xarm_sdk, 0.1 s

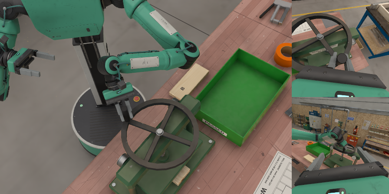R 458 -56 512, 34 94 -7, 88 -29 37, 110. L 640 228 370, 65 17 -74, 26 -97 0, 24. Camera 1297 343 1530, -53 -2 -84, 9 99 -8
right.set_servo_cartesian([457.9, -56.1, 512.5, 101.2, -68.1, 149.8])
right.set_gripper_position(850)
left.set_servo_cartesian([640.4, 227.8, 370.4, 180.0, -42.3, 14.9])
left.set_gripper_position(185)

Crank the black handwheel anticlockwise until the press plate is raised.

right.set_servo_cartesian([458.8, -57.4, 512.0, 101.1, -68.2, 149.8])
left.set_servo_cartesian([698.5, 211.1, 369.1, 180.3, -42.3, 14.0])
left.set_gripper_position(152)
